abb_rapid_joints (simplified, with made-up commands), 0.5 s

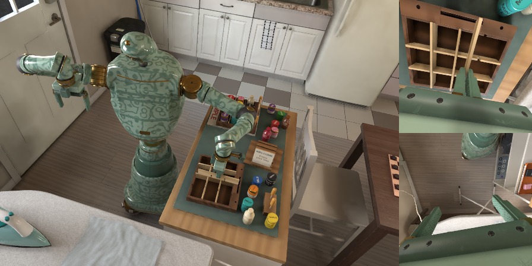R joints 135 56 -89 118 -107 139 -165, 331 -245 337, 0 0 -100, 0 100 0, 110. L joints 64 71 -48 103 129 -128 -26, 439 422 121, 2 -1 -100, 99 -16 2, 4. Torso joints 361. Base. Camera 1227 353 1149, -71 -3 -70, -11 99 6
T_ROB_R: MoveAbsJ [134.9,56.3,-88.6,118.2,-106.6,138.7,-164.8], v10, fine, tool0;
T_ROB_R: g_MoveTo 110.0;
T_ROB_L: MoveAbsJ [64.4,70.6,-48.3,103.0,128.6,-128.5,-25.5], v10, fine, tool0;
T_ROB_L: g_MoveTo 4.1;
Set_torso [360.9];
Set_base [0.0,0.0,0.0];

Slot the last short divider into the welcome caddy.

T_ROB_L: MoveAbsJ [64.6,62.7,-50.0,98.0,122.7,-127.5,-24.1], v100, fine, tool0;
T_ROB_L: g_MoveTo 0.1;
